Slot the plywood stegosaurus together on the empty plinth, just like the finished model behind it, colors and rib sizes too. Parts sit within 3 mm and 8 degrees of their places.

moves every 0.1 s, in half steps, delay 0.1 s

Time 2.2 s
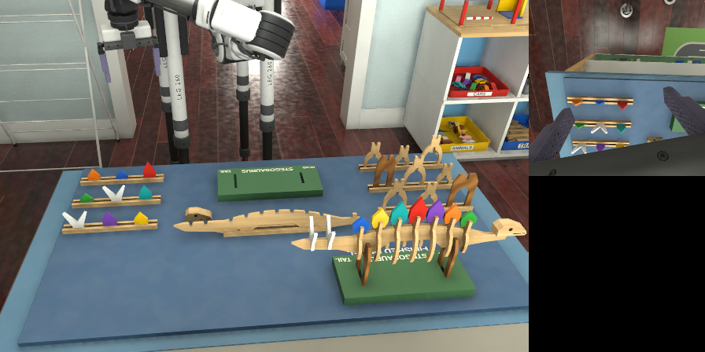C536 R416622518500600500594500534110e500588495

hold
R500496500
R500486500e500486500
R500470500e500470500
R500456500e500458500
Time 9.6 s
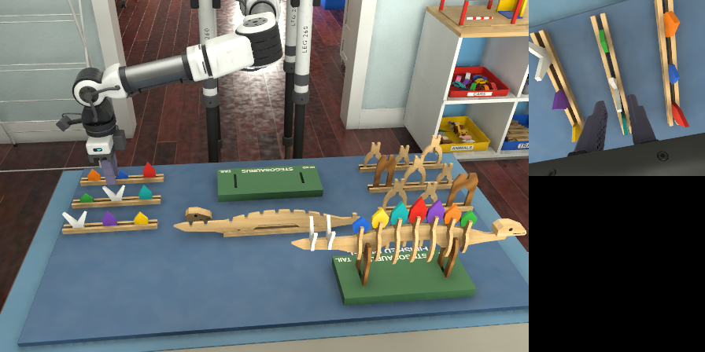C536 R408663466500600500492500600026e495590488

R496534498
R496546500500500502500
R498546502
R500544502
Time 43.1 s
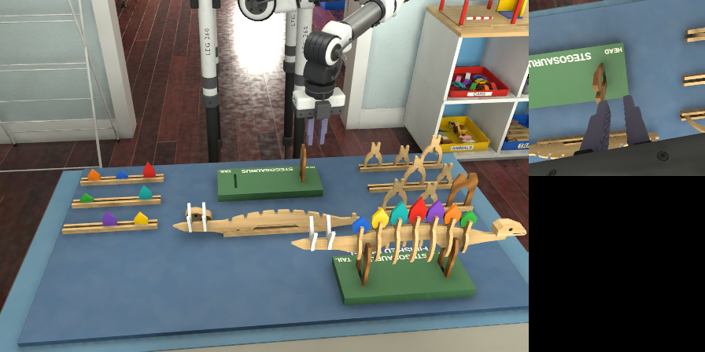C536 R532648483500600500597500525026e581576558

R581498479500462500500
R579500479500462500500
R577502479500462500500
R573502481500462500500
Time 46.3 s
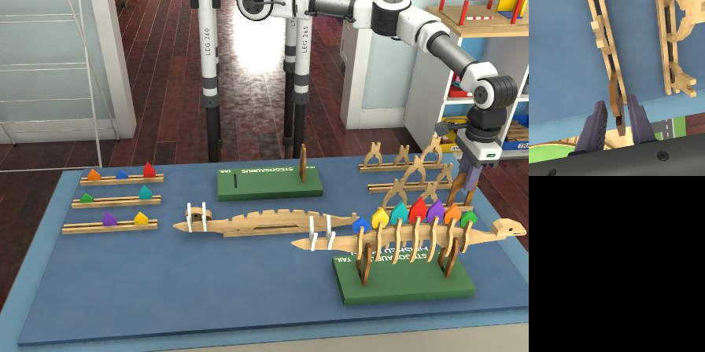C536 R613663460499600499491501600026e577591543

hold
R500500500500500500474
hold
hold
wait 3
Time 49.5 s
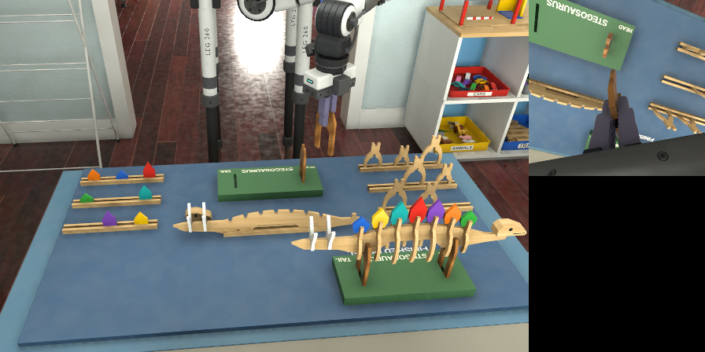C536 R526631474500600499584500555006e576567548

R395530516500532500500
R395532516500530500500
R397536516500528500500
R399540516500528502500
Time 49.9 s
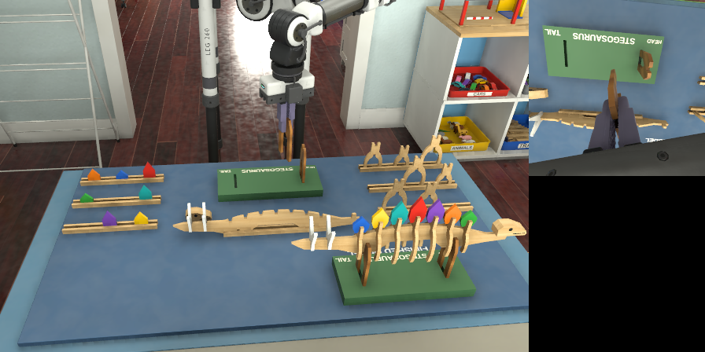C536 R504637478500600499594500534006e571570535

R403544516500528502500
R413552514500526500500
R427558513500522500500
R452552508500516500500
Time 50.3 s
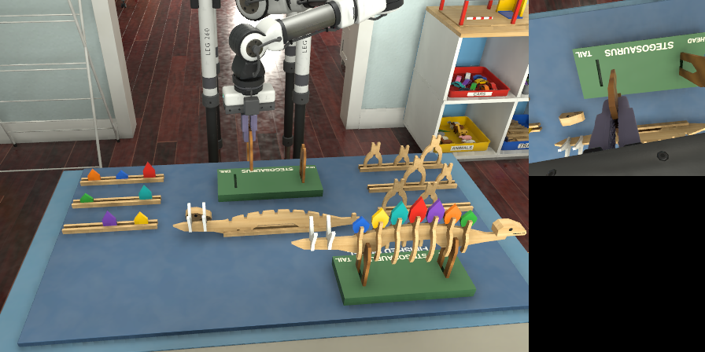C536 R484648481501600500599500515006e562575521

R476542505500510500500
R492524502500506500500
hold
hold
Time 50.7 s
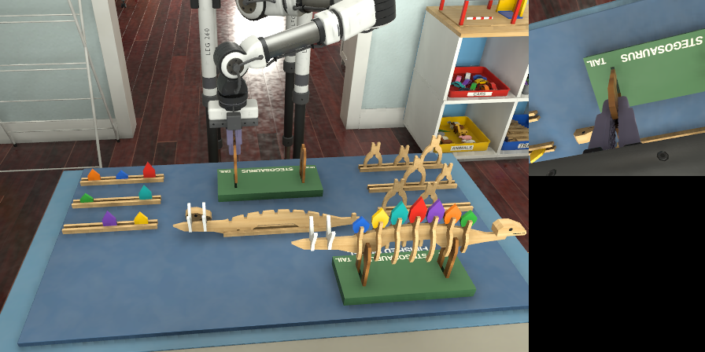C536 R479655482500600500600500508006e560578518

hold
R502508500500500510500
R506516500497500518500
R506516502
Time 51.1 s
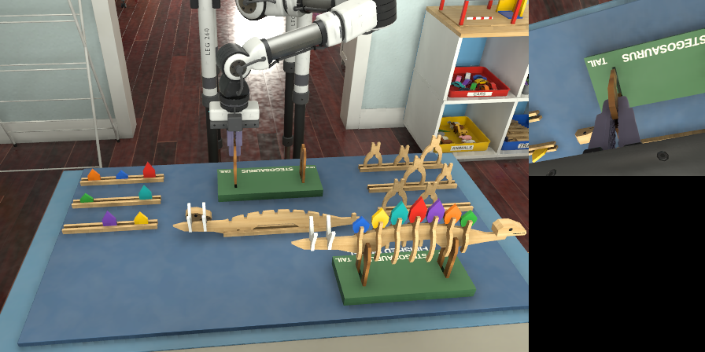C536 R480657482494600499599506508006e563581521

R502510502500500504500
R502506500
hold
R508502500
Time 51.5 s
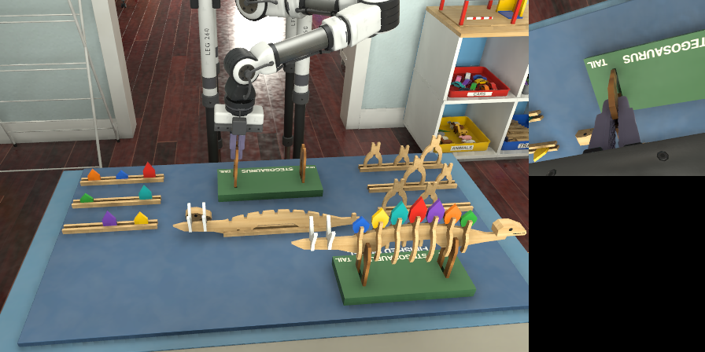C536 R480658482492600499599508508006e565582523

R508502500
R502504500500500496500
R496506500500500490500
R494510500501500488500
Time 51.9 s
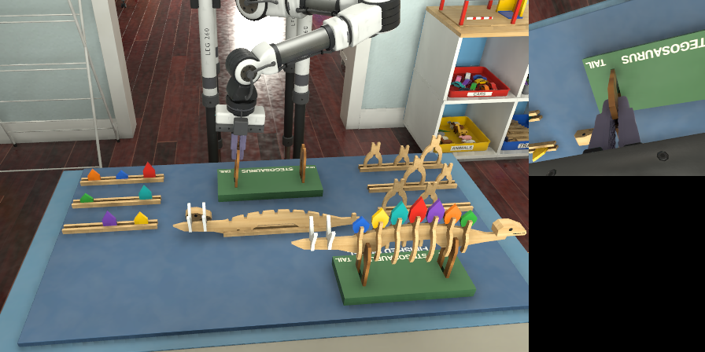C536 R481659482493600499599507509006e565583523

R492512498500500490500
R494514500500500492500
R496514500
R498512500500500498500
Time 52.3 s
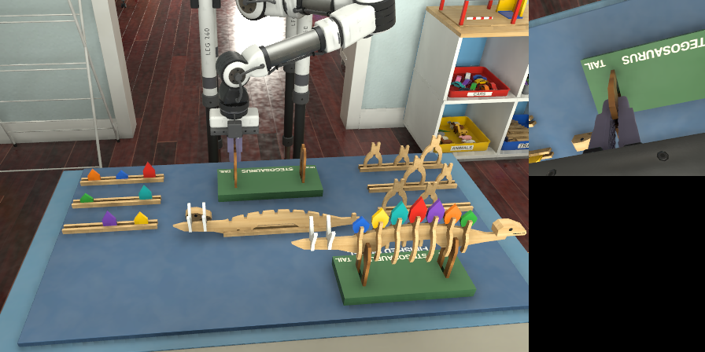C536 R479661482500600499600500509006e560581518

hold
hold
R500502500
R500500500500500500510
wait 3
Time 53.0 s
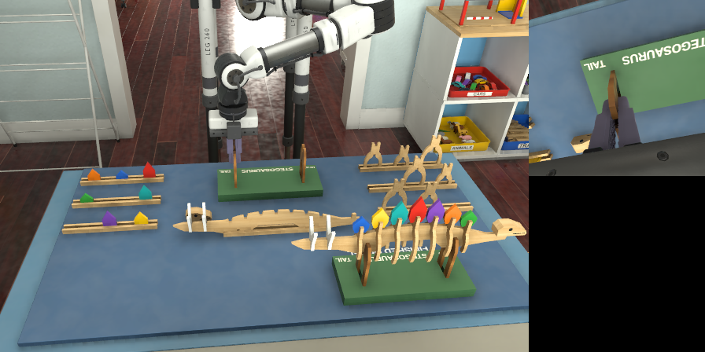C536 R479661482500600499600500509007e560581517

hold
hold
R500496500
R500478500
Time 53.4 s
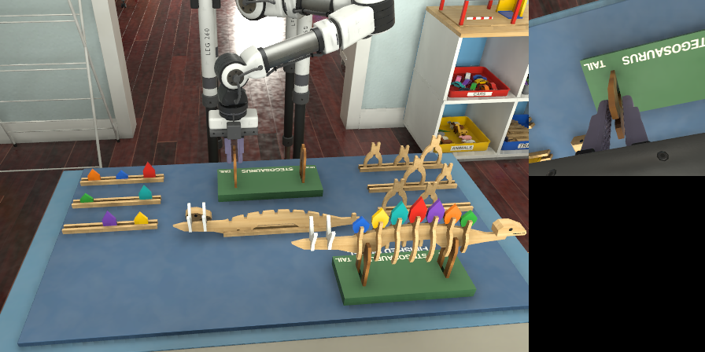C536 R479661482500600499600500509016e560581517

R500458498
R502448496500494500500
R504450492500486500500
R513466479502476500500
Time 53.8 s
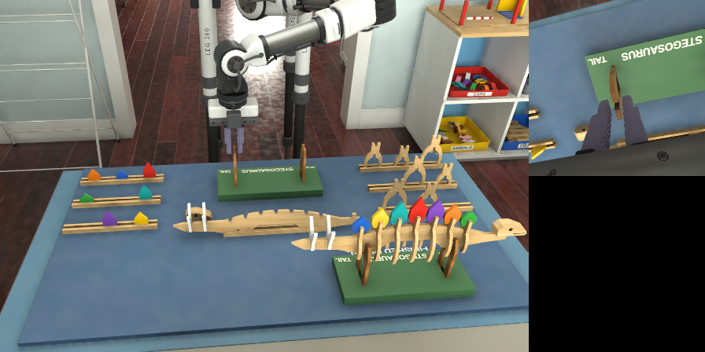C536 R480651481500600499599500513016e561576519

R522482465502468500510
R524496459500462500500
R524504461500462500500
R524508463500462500500
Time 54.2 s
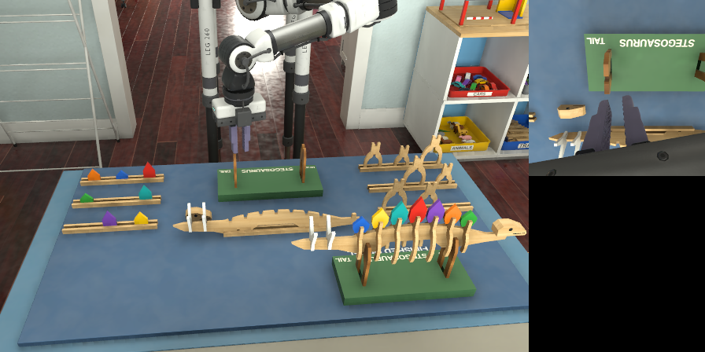C536 R484649473500600500593500538026e561575520

R522510465500462500500
R521510467500462500500
R519510467500462500500
R519510467498462500500
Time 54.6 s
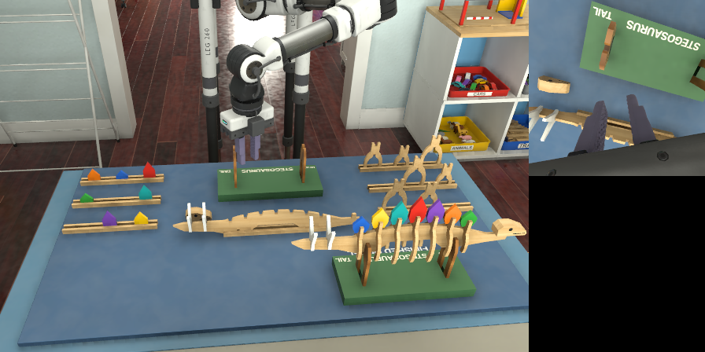C536 R489651466500600500578500562026e561576519

R519512467498462500500
R521512467500462498500
R521512469500462498500
R519512469500462500500
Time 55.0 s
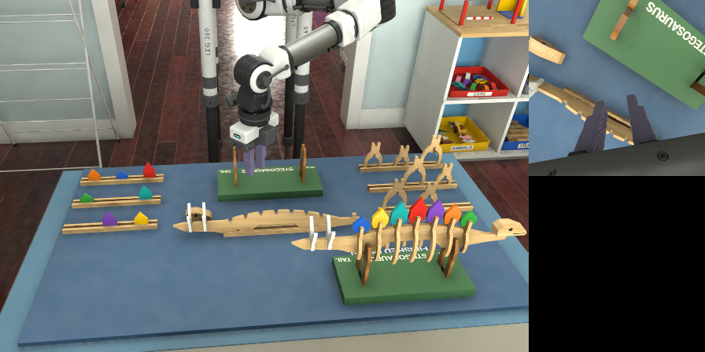C536 R493654459500600500558500582026e560577518

R519512467500462500500
R519512467500462500500
R519514467498462500500
R521516467498462500500
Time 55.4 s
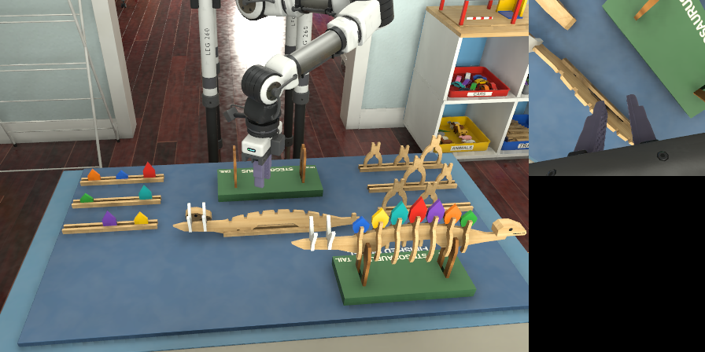C536 R497656452500600500533500595026e558579516

R521516467500462500500
R522516465500462500500
R522518465500462500500
R519522469500466500500
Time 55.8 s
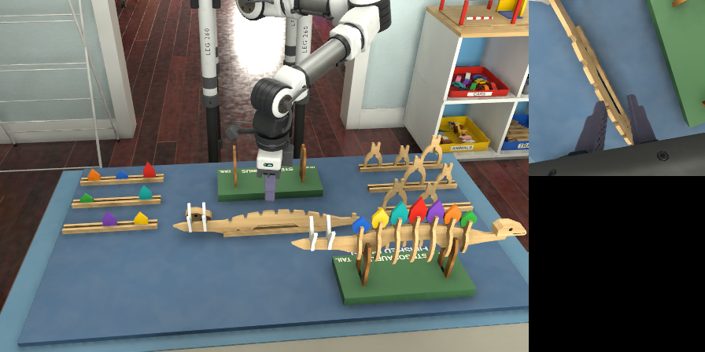C536 R501660445500600500505500600026e557582514

R517524475498472500500
R511516484498482500500
hold
hold
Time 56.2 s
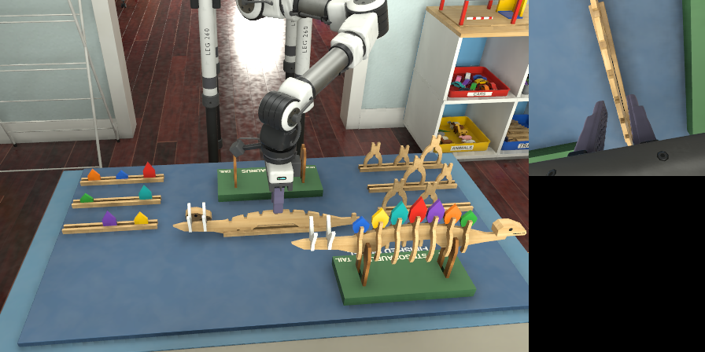C536 R504663441500600500491500600026e556584513

hold
R498512500
R496526500
R496536500
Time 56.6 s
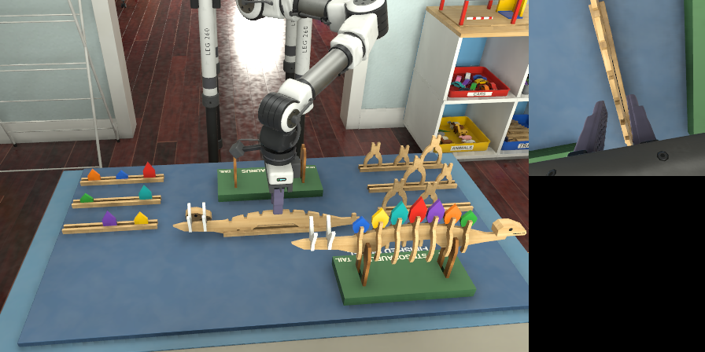C536 R503666441500600500491500600026e555585512

R498536500
R500532500
R500528500500502500500
R500516500
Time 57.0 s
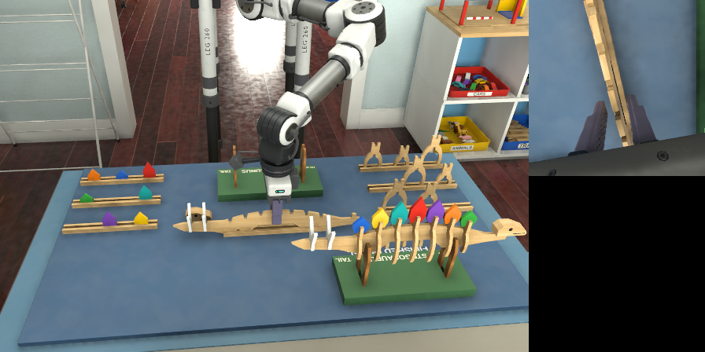C536 R503673441500600500491500600026e555589511

hold
hold
R500500500500500500474
hold
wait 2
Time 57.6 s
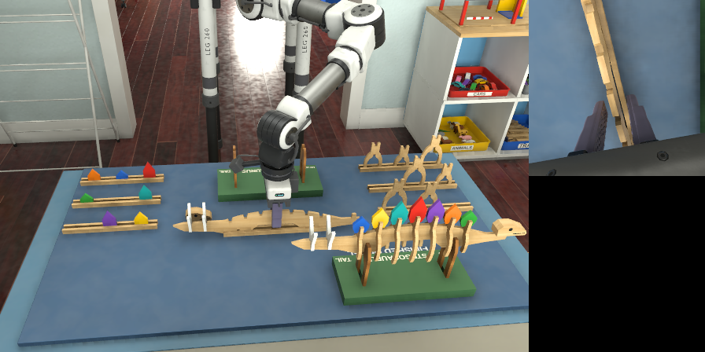C536 R503674441500600500492500600026e555589511

hold
hold
hold
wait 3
R500480500
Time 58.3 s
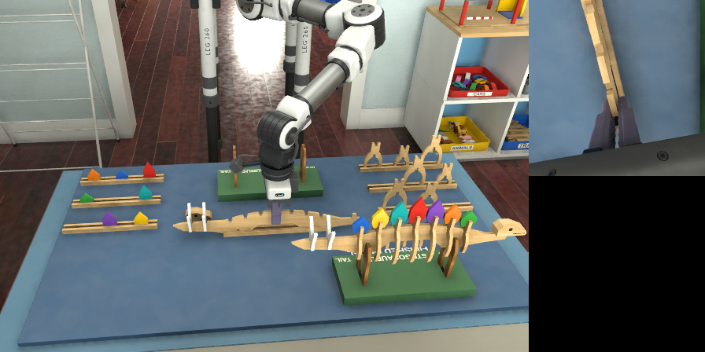C536 R503673441500600500491500600006e555589511

R500456502
R499432512
R499420526
R496418548500498502500
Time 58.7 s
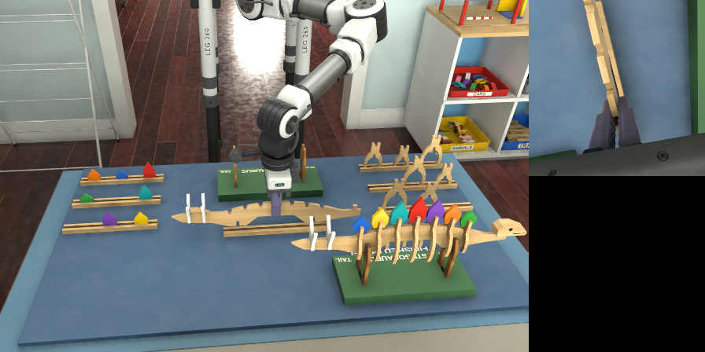C536 R503663443500600500492500600006e557582514

R495426568
R493438582
R492448590
R492456594
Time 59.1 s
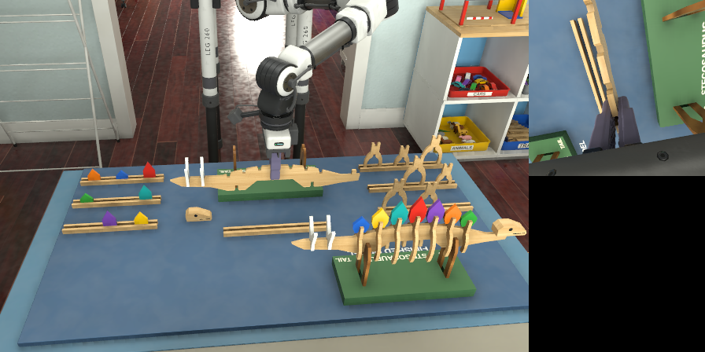C536 R502648458499600499491501600006e564571525

R492462596
R492468590
R493476578
R494492556504500502500
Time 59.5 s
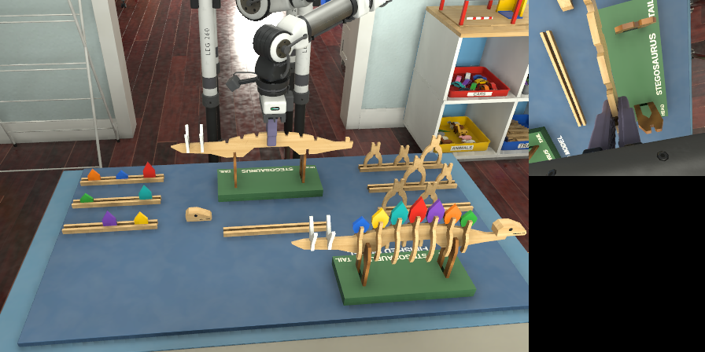C536 R501641477500600499491501600006e569565536

R496504536
R497506516
hold
hold
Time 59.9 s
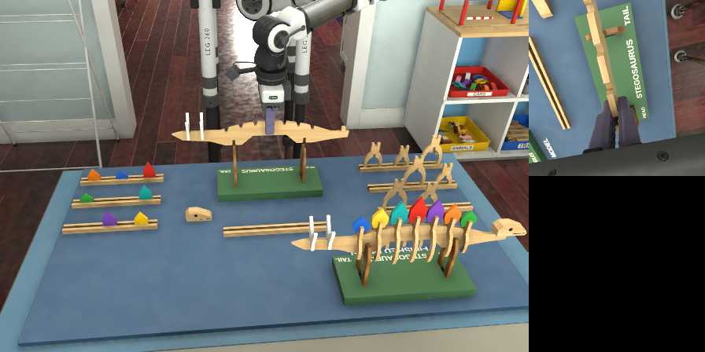C536 R500641483499600501491499600006e570565538

hold
R502512500498500498500
R502522502
R500526502
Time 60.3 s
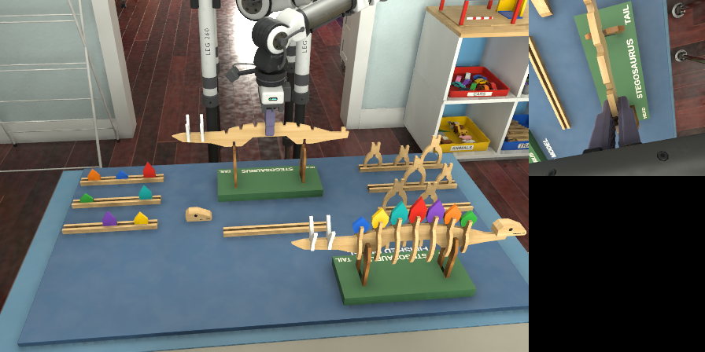C536 R500643484500600500491500600006e570565537

R500526500500502500500
R500528502
R500526502
R498528502
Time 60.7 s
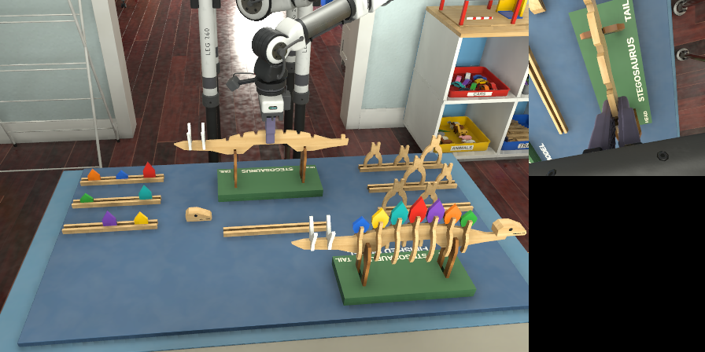C536 R501649484501600500492500600006e571568536

R496528500
R496524500
hold
hold
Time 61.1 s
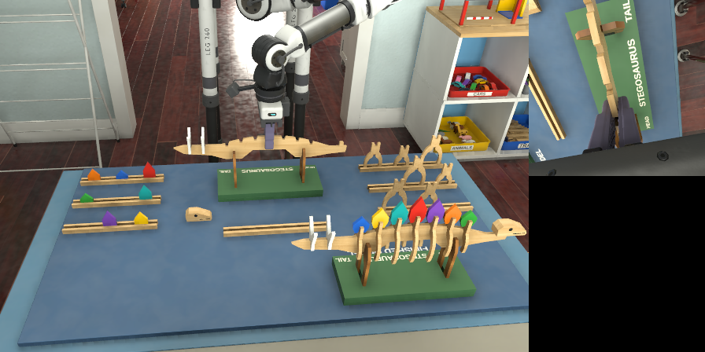C536 R500652484501600500492500600006e570569535

hold
R502502500
R502502500500500500510
R502502500500500500509
hold
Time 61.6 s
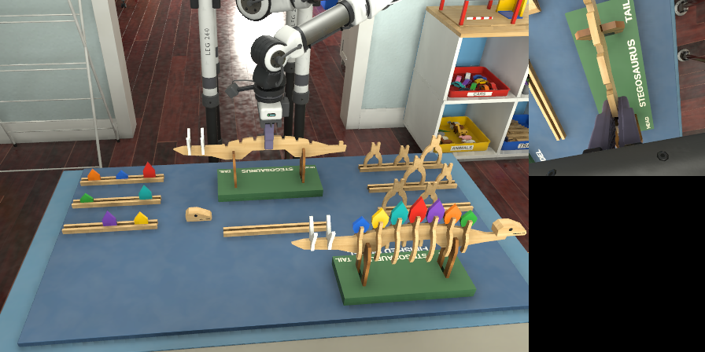C536 R500652484500600500492500600006e570569535

hold
hold
hold
R500496500
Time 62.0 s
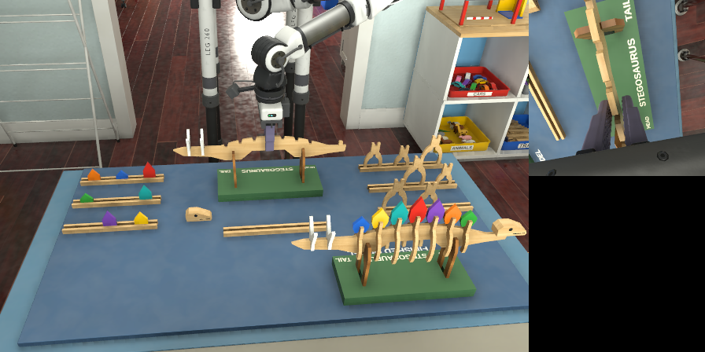C536 R500652484500600500492500600015e571569535

R500480500
R502462500
R504454500
R508456502500500500511
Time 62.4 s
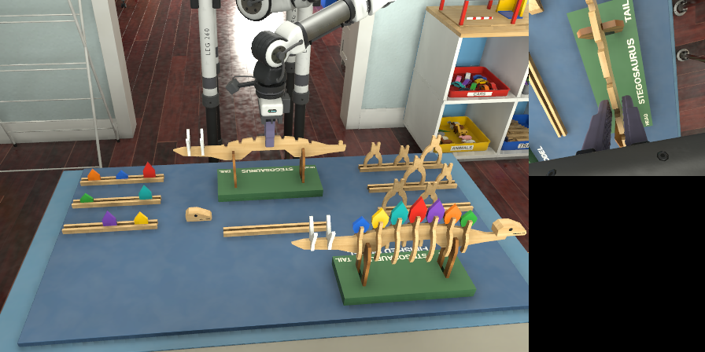C536 R500647484500600500492500600015e571566537

R530466507
R553476514
R577490521
R593498524
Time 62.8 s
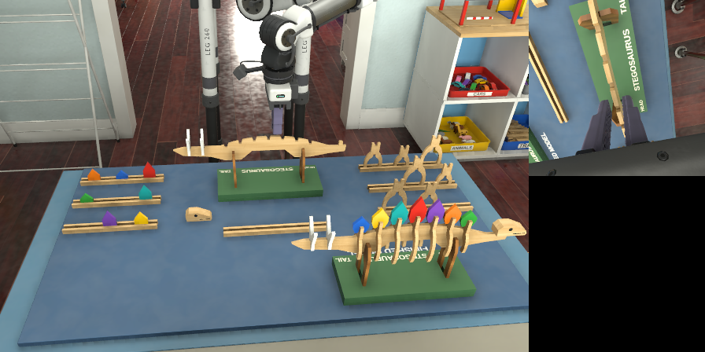C536 R506641485500600500492500600022e573564544

R601506526
R601508526
R599512526
R599514526
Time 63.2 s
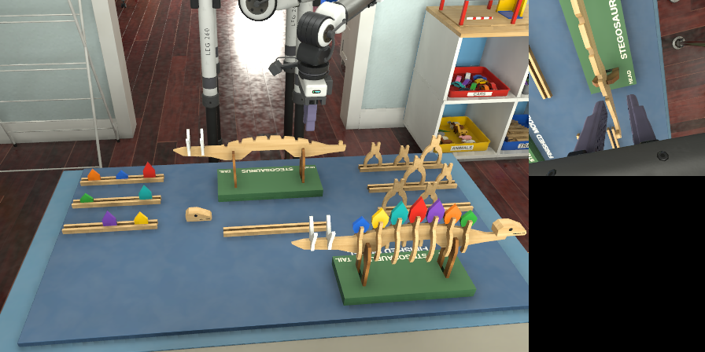C536 R529641491500600500492500600026e580566567

R599516526
R599520526
R599524526
R597530526e504528554
